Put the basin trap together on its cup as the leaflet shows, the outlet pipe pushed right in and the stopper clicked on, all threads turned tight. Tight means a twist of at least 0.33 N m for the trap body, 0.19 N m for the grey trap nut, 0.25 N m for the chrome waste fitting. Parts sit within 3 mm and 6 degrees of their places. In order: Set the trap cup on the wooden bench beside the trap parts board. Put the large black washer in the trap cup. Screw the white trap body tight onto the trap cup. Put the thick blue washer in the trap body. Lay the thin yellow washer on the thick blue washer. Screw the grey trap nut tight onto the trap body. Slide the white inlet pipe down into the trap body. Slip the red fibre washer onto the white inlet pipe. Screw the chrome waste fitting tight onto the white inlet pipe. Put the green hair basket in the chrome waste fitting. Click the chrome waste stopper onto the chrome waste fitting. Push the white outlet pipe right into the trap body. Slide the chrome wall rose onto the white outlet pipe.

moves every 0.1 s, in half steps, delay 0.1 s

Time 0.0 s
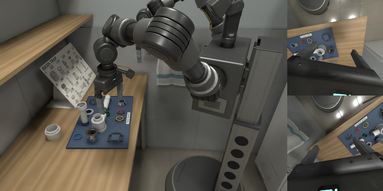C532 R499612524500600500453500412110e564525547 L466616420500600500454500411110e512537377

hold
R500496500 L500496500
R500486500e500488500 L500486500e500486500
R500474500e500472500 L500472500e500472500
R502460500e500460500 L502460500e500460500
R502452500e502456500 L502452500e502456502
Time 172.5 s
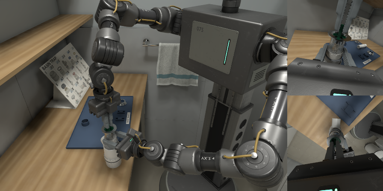C532 R464631406500600500564500577007e467540464 L462646407417514553554500584047e571610344

R500504500
hold
hold
R500500500500500500524 L500500500500500500531
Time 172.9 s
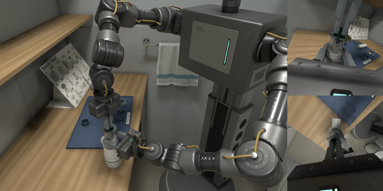C532 R464632406500600500564500577007e467541464 L462646407417514553554500584047e571610344

hold
hold
R502500502
R502496502
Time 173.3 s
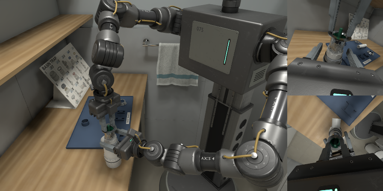C532 R464632406500600500564500577031e467541464 L462646407417514553554500584078e571610344

R499474504
R496454511500498502500 L504498499
R484460544501490504500e486458540 L523496488
R471484582503484507500e469464568 L541492475505498497500
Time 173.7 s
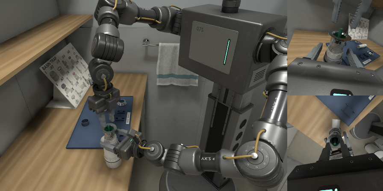C532 R463627408499600499563501578031e467537466 L462646407417514553554499584078e571610344

R462506609502484509500 L548488470527496485500
R460520617503486507500 L541484475554492469500
R458530616503486507500 L528480483573490459500
R458534616503486507500 L518478489582488454500
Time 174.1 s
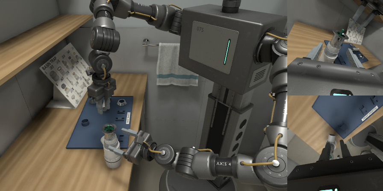C532 R456628429494600501554503584031e459533482 L471643402416513553548471583078e581610339

R458536616503486507500e467510593 L509476494586488453500
R461536615503486507500e473510593 L505476497586490453500
R461540615503486507500e471532600 L500474500586492453500
R461542615503488505500e475542605 L498474502586492451500
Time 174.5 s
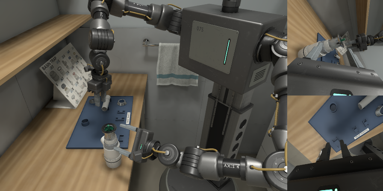C532 R447636453488599501545504589031e452535502 L473638400416509553523417551078e587613338

R459542614503488505500e480552610 L495474503586492451500
R457542612503488507500e488552608 L495474503586492451500
R459544612505486507500 L495474503586494451500
R459544610505486507500e505550607 L495472503586494451500e502514509
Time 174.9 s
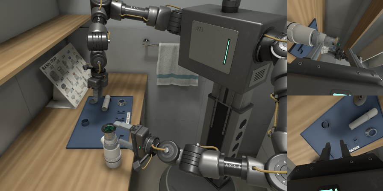C532 R440643473485599502538504593031e448545524 L472634401416507553493400501078e588617340

R461544611503488507500e511550608 L495472503586494453500e502514511
R459548610503488507500e519548605 L495472503586496453500e502516511
R460550608505486507500e525550598 L497472506586498453500e502516513
R458552604505486507500 L499470504586498453500e502514511
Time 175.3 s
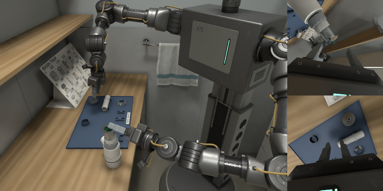C532 R431654498480598503527503596031e450554546 L471627401415503553460431440078e589620342

R461554592505488507500 L502470500579498456500e504512509
R466554573503488507500e524540555 L502472498568500460500e505508505
R475548548503490505500e516538535 L505476497554500469500
R483538525 L505482497539500479500
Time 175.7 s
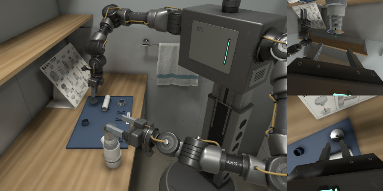C532 R423665516476597504519500598031e455563561 L471621402415501553447485416078e590622344

R491522506502498502500 L504490499521500488500
hold
hold
L500500500
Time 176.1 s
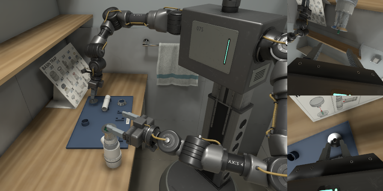C532 R421669518475597505517500599031e456567562 L472620401415500553447500415078e590623344

hold
R500504500
R496514499
R494522499
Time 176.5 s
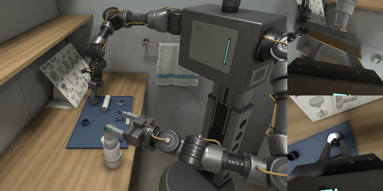C532 R421670518475597505517500599031e456567562 L472620401415500553447500415078e590623344

R494526499
R494524501
R496520499
R498510500
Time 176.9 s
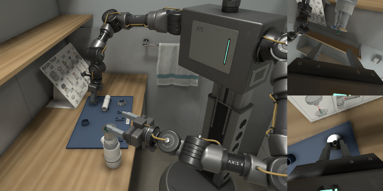C532 R420675518475597505517500599031e455569560 L471620401415500553447500415078e590623344

R500504500
R500500500
hold
hold
R500500500500500500469
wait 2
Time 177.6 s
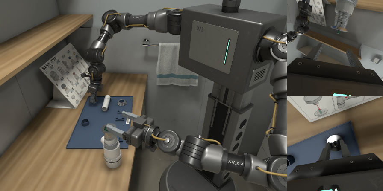C532 R420676518475597505517500599031e455570560 L472620401415500553447500415078e590623344

hold
hold
hold
R500484498
R503458494
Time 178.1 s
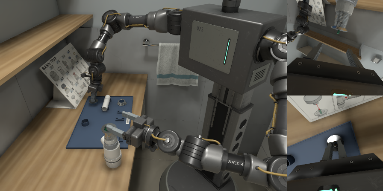C532 R420676518475597505517500599017e455570560 L472620401415500553447500415078e590623344

R510430477500496500500
R519414451502488500500
R526410424504482499500e481452458 Le498500500
R532412404504478499500
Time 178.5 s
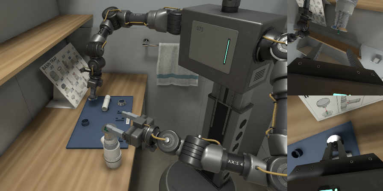C532 R422664513474597504514500599017e455565560 L471620402415500553447500415078e590623344

R533416396502478498500
R534420392503478496500
R532424390501476496500e480446409
R533426388500476498500e487430404
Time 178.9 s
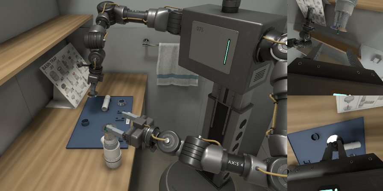C532 R428647493475597502498498600017e450556547 L471620401415500553447500415078e590623344

R535426388500476498500e495428406
R535428386500476498500e502432403
R535430386500476498500e510430402
R535432386498476498500e517434406
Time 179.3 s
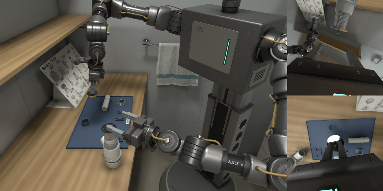C532 R435632470477597498481498598017e449542527 L471620401415500553447500415078e590623344

R539432387498476500500
R541432388498476500500e528444414
R543432388498474500500e537440411
R545434388498472500500e542444414
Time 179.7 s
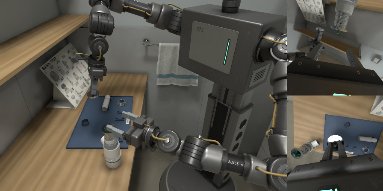C532 R443618447478597493465498594017e453529508 L471620401415500553447500415078e590623344

R549436389498472500500
R555438390498472500500
R560442393498470500500
R568448395498468502500
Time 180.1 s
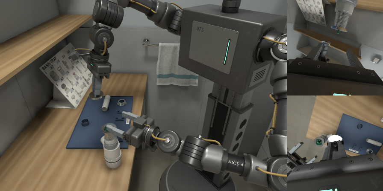C532 R453605424480597489447499585017e462519490 L472620401415500553447500415078e590623344

R579470403495466503500
R589502415495464503500e541496434
R577542437496470501500e525518444
R551578467498482500500
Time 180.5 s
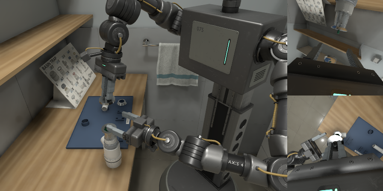C532 R466598406482597483431499572017e471516475 L472620401415500553447500415078e590623344

R522590490
R504576499
R500546502
R502518502
